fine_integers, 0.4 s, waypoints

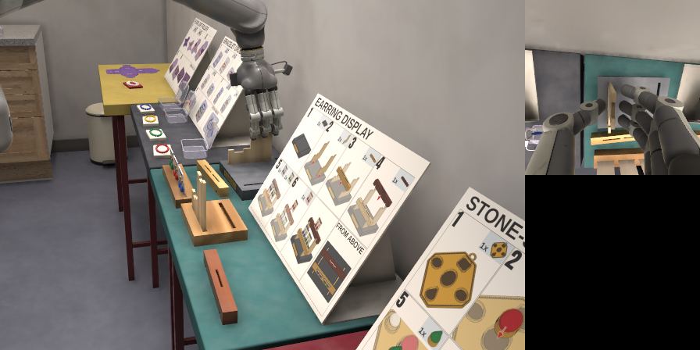R 766 237 920, 11 -12 -99, -17 -98 10, 22, tips 0 -24 176, 30 21 178, 0 21 178, -30 22 178. Base. Camera 127 -923 1338, 45 81 -38, 88 -47 4
76596,23666,91988,30192,-2506,1854,2158,0,-2354,17586,3034,2148,17782,0,2134,17786,-3034,2152,17782,0,0,0

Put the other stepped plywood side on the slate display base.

75714,22784,96566,30280,-1714,1828,2186,0,-2375,17582,3034,2109,17778,0,2073,17782,-3034,2106,17781,4,0,0
